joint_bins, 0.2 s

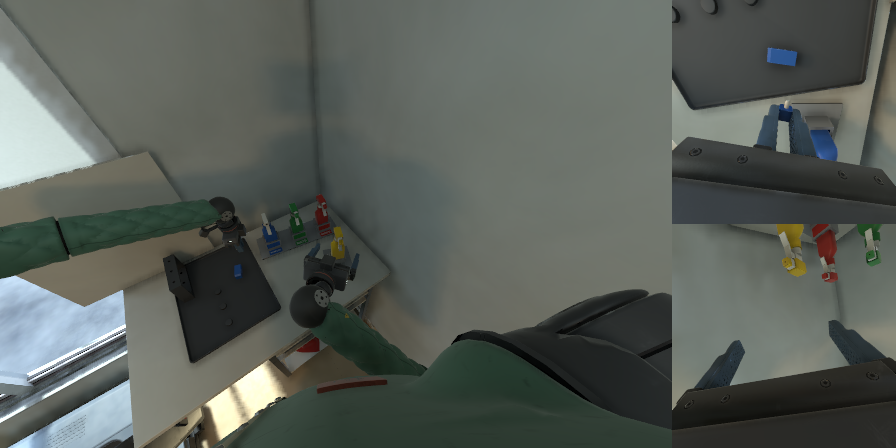R joints -7 13 -44 140 -63 -96 54, 491 -130 348, 77 -52 -36, 56 83 0, 110. L joints 77 41 -107 98 76 -66 -34, 746 193 165, 0 0 -100, 100 -8 0, 15. Torso joints 944. Base. Camera 137 -19 900, 63 -19 -75, -29 -96 0

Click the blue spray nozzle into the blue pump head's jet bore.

128 128 128 128 128 128 128 255 132 122 127 129 130 126 82 22 128 128 128 128
